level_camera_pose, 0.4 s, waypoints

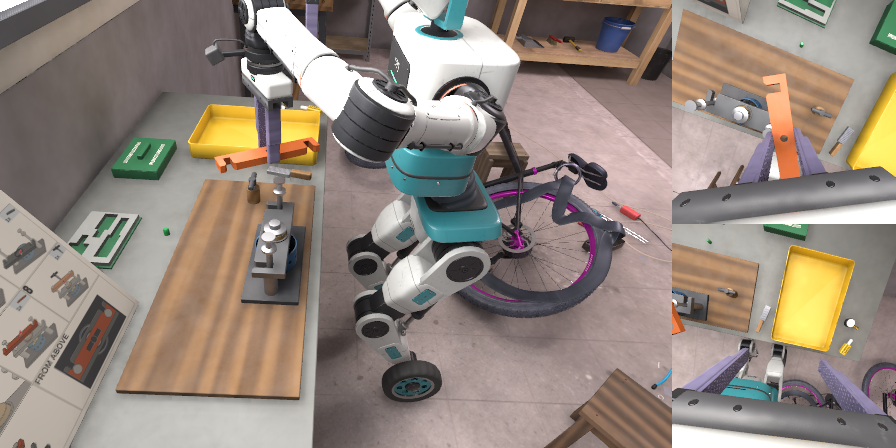R -40 334 1060, 0 100 0, -6 0 100, 128. L -105 440 723, 0 100 0, -49 0 87, 36. Base. Camera 656, 4 65 76, 100 -7 0
R490583515500600500494500600128 L474610431500600500451500587036 B500500500

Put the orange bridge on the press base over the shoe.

L478608426500600500409500542025
